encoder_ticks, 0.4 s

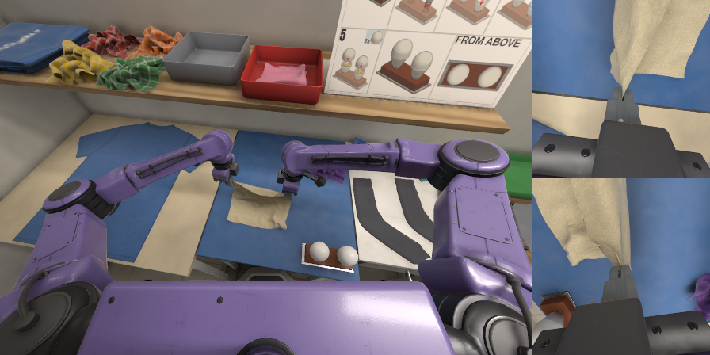R joints 93 34 72 110 -68 -88 23, 430 -84 105, -1 0 -100, 98 -19 -1, 2. L joints 67 42 102 105 -72 -110 -5, 475 144 106, -1 1 -100, -98 20 1, 2. Torso joints 753. Base. Head 0 57. Camera 120 0 695, 54 0 -84, 0 -100 0
3103,2440,2863,3302,1275,1051,2307,2,2806,2530,3207,3240,1233,791,1991,2,753,0,0,2048,2048,2701

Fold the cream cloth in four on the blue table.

3027,2406,2871,3156,1231,1089,2197,3,2765,2434,3220,3062,1150,847,1881,3,754,0,0,2048,2050,2701
